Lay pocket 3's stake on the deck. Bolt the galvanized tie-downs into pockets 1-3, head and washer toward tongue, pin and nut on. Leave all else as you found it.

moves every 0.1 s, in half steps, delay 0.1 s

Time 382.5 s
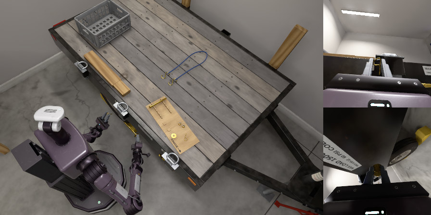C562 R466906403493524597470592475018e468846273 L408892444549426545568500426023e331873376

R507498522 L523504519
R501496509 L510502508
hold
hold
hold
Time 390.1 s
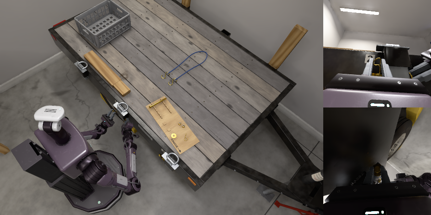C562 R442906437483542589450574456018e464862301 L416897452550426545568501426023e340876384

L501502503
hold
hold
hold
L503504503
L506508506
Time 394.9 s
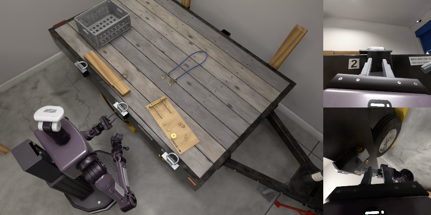C562 R421902407483542589450575456028e459856276 L423885436577446534550518415030e310868393

R465496467499502502500 L552408448497524539500
R479498480 L559410446496526541500
R491498490 L565414446498528544500
L573420449499530546500
L582430452499532551500e537484593
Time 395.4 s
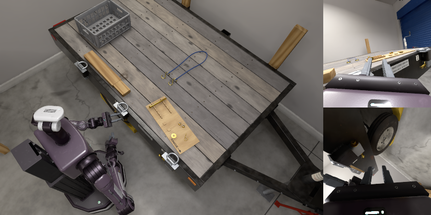C562 R416901402483542589449574456028e457855272 L439864423597480515520528406030e298857412

L587442456499534552500e574500598
L583460468498530548500e599512585
L579472479498524542500e620512576
L579480485499524540500
L585488487499524540500
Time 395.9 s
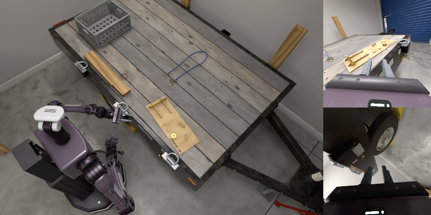C562 R416901402483542589449574456028e457855272 L461853413596524487481527406030e318857435

L586496490496524541500
L588500490496526541500
L589506493498526542500
L585512494499524540500
L574512494498522535500
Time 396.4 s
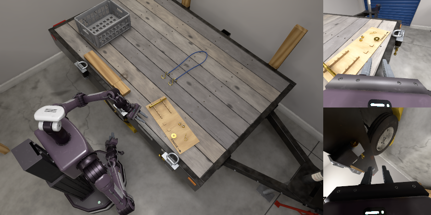C562 R416902402483542589449574456028e457855272 L486854411574558466451511413030e364848447

L559510495498518529500
L537506498500510519500
L519502500500504511500e538458494
L506500502
hold
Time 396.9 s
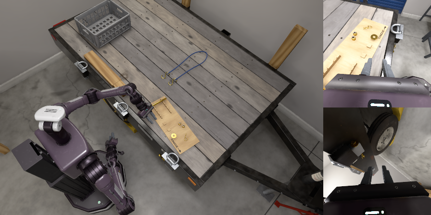C562 R416901402483542589449574456028e457855272 L498856410557571457440500420030e389829444

hold
hold
B502498500
B509493500
B519485500
B529476500
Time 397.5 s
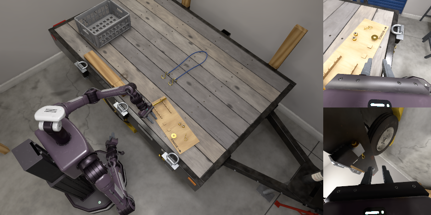C562 R417901402484542589450574456028e459855272 L499856410557570458441500420030e391830444

B538469500
B544464500
L501498498 B546463499
B545463499
B541467500
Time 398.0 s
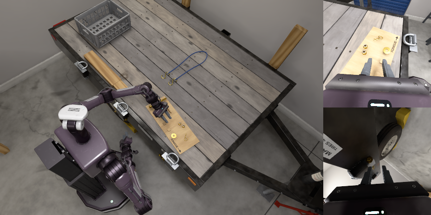C562 R446902404484542589449574456028e486855274 L528856412557571458440499420030e419829446

B535472500
B526479500
B516487500
hold
hold
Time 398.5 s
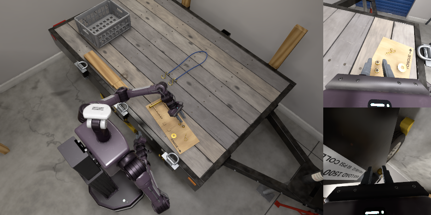C562 R468902406483542589449574456028e508855275 L551856414557571458440499420030e441830448

hold
hold
hold
hold
hold
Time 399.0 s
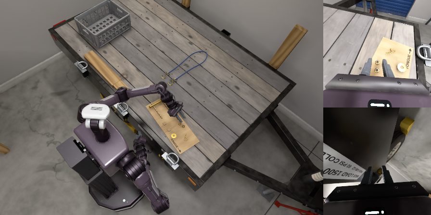C562 R467902406483542589449574456028e508855275 L550856414557571458440500420030e441829447

hold
hold
hold
L499506497
L502516494
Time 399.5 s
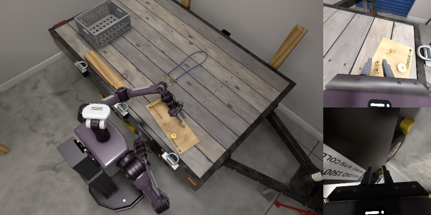C562 R467902406484542589449574456028e508855275 L550856414557570458440500420030e441829447

L503532491
L506544487
L509552486
L509552486
L506542489
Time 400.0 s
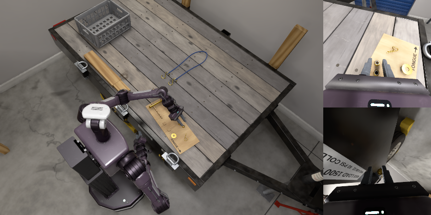C562 R468902406484542589449574456028e508855275 L552868411557571457440499420030e441833445

L503534492
L501524496
L501516498
L500506500
hold
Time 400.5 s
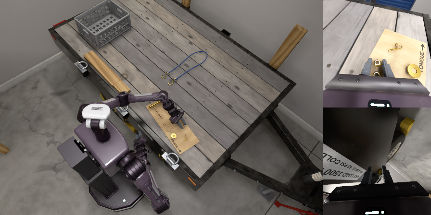C562 R468902406484542589449574456028e508855275 L554875409557570457440500420030e441837443

hold
hold
hold
L496498501
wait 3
L498498499500502500470
hold
hold
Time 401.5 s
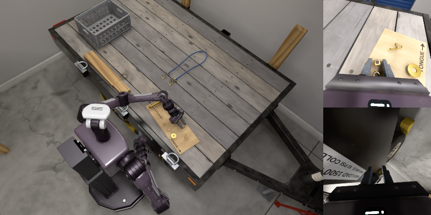C562 R467901406484542589449574456028e508855275 L553875409556571457440500420030e441837443

hold
hold
hold
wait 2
L498490499
L498482499
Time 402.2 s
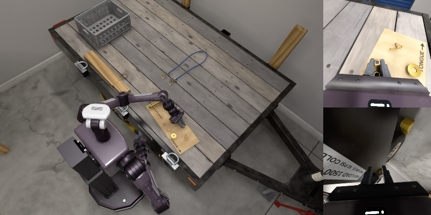C562 R468902406484542589449574456028e508855275 L553875409556571457440499420018e441836443

L498468499
L496460501
L496466501
L497478501
L498488499
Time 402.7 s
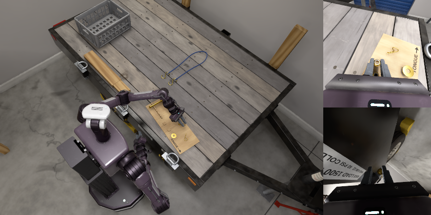C562 R467901406484542589449574456028e508855275 L553868409556571457440500420018e442834444

hold
hold
hold
B497502500
B489509500
B477519500
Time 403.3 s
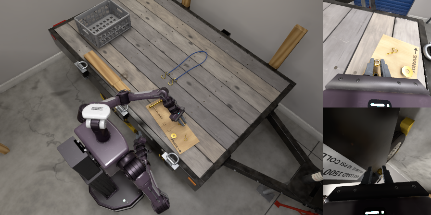C562 R467902406483542589449574456028e507855275 L553867409556571457440499420018e442833444

B466528500
B459533501
B457535501
B460533500
B465528500
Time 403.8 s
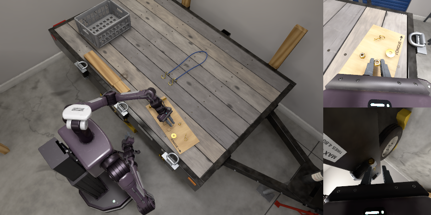C562 R442901404483542589449574456028e483855274 L528866408557570457440500420018e417833443

B474521500
B485513500
hold
hold
hold
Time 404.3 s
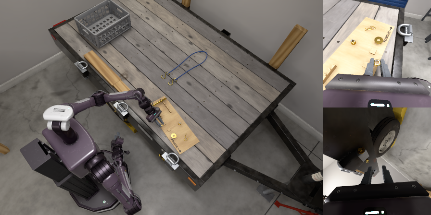C562 R427901403484542589449574456028e468855273 L512866407557570457440500420018e402833441

hold
hold
hold
hold
hold
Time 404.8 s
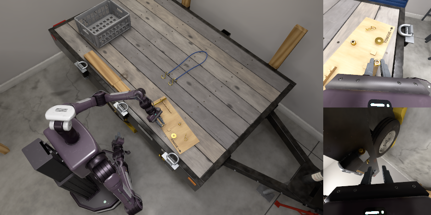C562 R428901403483542589449574456028e468855273 L513867407556571457440500420018e402833441

hold
hold
R502502507503500497500 L487498502498498499500
R507504517509500493500 L473498505496496499500
R515508531518500485500 L454498511494494500500
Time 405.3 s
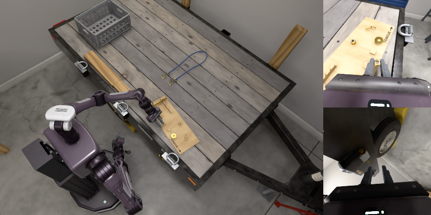C562 R428902404484540590451576457028e468855273 L512867407557570457441499419018e401834442

R523512544527500478500 L434498513490490499500
R532514555534502469500 L412498516486488497500
R534514561540504463500 L395498521484486499500
R533512556540506459500 L387496520480484497500
R530510547539508454500e477534560 L384496517479484495500
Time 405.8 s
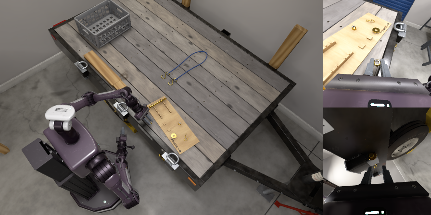C562 R436906419493514599474595485028e463863282 L489866412563564456451490414018e380845448

R523506538537510454500e475530561 L383494514477484492500
R515504529533510454500 L385494515475484491500
R510502520526510461500 L385494515472484490500
R504500512521508469500 L387496516469484491500e338472471
R502500507513504481500 L404498515473486493500e357454472
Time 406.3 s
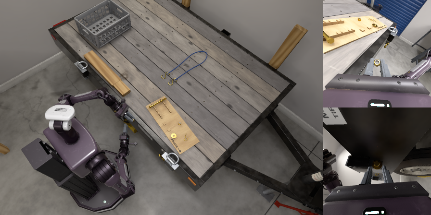C562 R441907427501484599515598516028e455871297 L457865417575548454464472411018e338852446

R501500503505502491500 L419500514477486492500
R502500501504502495500 L427502515477486492500
R500498500503502497500 L432502514477488494500e418466450
L433504517477488494500e436498427
L432506519475486493500e449522404
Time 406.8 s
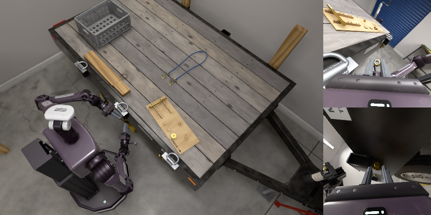C562 R441907428502478598523595521028e452872302 L435865421583533455472454416018e306839435

L423512526468482493500e455522391
L408520538463480491500e461514387
L406532550460478488500
L414542559456476487500
L431552569457478485500
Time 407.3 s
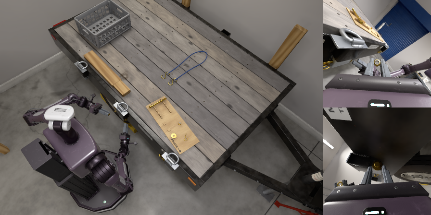C562 R441907428502478598523595521028e452873302 L409872434594508466482428433018e293842404

L451560574458480486500
L474570580460482486500e530534529
L490576583462484487500e543540547
L505578582463486489500e558546552
L519576579467488493500
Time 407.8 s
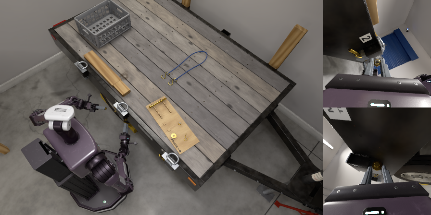C562 R441907429502478598523595521028e453873301 L402890455597487481480411459018e300849410

L522568569472490495500
L521556556478492497500
L514538539484494497500
L509524522490496499500
L505512510
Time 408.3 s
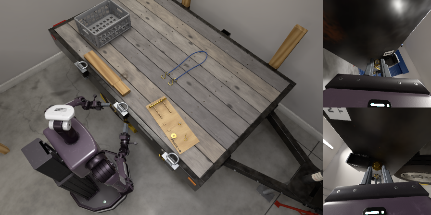C562 R442907429502478598523595521028e452873301 L407905471597478492477405478018e317858424

L501502503498498499500
hold
hold
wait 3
L503498497
hold
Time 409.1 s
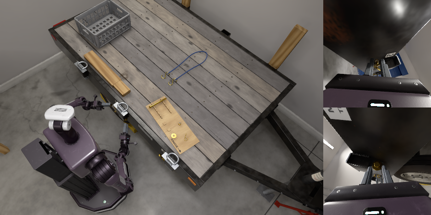C562 R441907428502478598523595521028e452873301 L408906471597478494477405479018e319859425

L501498496
hold
hold
R499496508503502497500 L501496498497500503500
R500492519506502494500 L503496497493500508500
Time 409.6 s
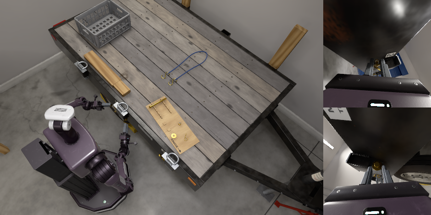C562 R441907429502478598523595521028e452873301 L408906471597478494477405480018e319859425

R502490526506502494500 L503496497488500517500
R503490528 L506496496481500523500
R502492524501500498500 L506496496476502526500
R500494517 L506496496476502528500
R501496509 L505496498475500529500
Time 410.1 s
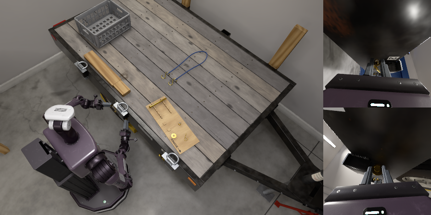C562 R442905436502474597527593524028e451874308 L409906471600496495496400497018e315860418

L506498496475500529500
L508498496476500528500
L508498496476500528500
L508498496473502529500
L508500496475502529500
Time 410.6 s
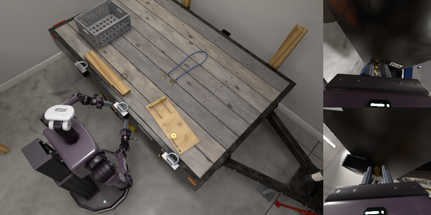C562 R442905437502474597527593524028e451874309 L411906470597523492524405521018e312859413

L505500498478500526500
L506498496482500521500
L507498492487500512500
L508498488494500506500
L505498491
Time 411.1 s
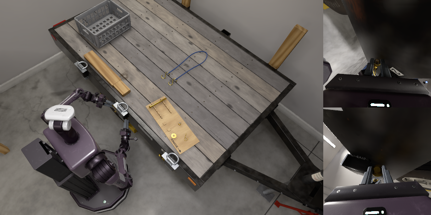C562 R442905437502475597527593524028e451874309 L413906469591539486542417537018e313858417

hold
L501498498
R498498499
R498498499500500500472 L501498498
hold
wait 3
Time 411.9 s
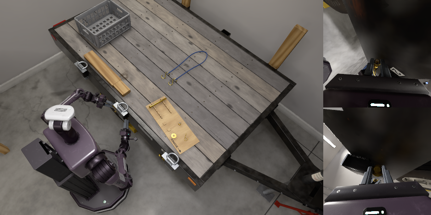C562 R442905437502475597527593524023e450874309 L414906468591540486542417537018e313858417

hold
hold
L502498494497502501500
L505500493495502502500
L505500491497500503500
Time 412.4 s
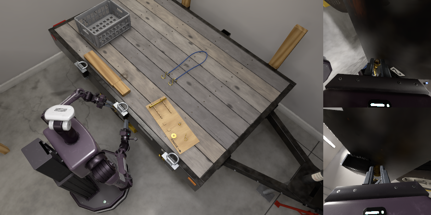C562 R442905437502475597527593524018e450874309 L414906468590540485543418538018e313858418

L506498489
L505498491
L505498493
L505498493
L505498491
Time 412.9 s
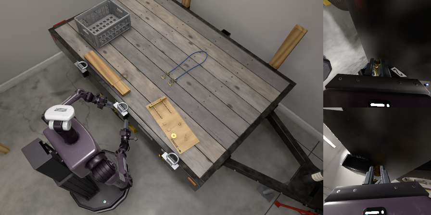C562 R442905437502475597527593524018e450874309 L416906466590541485544419539018e313859417

R498498499495500507500 L502498494508502490500
R498498499488500515500 L502496494518502479500
R498498499482500521500 L502496494525500471500
R497498501479500524500e518492479 L502496494531500464500
R497498501477500528500 L502496494535502461500
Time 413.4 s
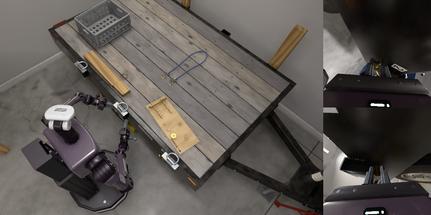C562 R442905436505489599513599511018e453873304 L416906466597524491525406522018e314861412

R497498501477500528500 L502496494535502459500
R497498501477500528500 L502496494533502459500
R497498501477500528500 L502496494533502461500
R497498501477498528500 L502496494535502461500
R498500499477498528500 L502496494535502461500
